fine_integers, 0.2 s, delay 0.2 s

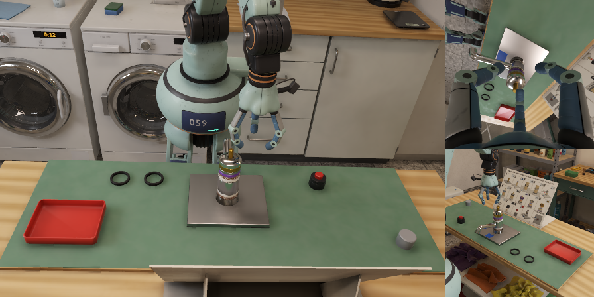R 421 117 206, -1 0 -100, 100 -6 -1, 60, tips 0 -38 147, 33 19 146, -33 19 146. Base. Camera 1175 -7 764, -79 5 -62, 3 100 5
42086,11748,20602,-22863,-21464,58,6010,0,-3833,14652,3270,1910,14638,-3264,1935,14646,0,0,0

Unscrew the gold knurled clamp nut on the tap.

43349,6559,20554,-25569,-18336,139,6037,0,-3888,14647,3351,1939,14633,-3280,1951,14646,-11,-6,0
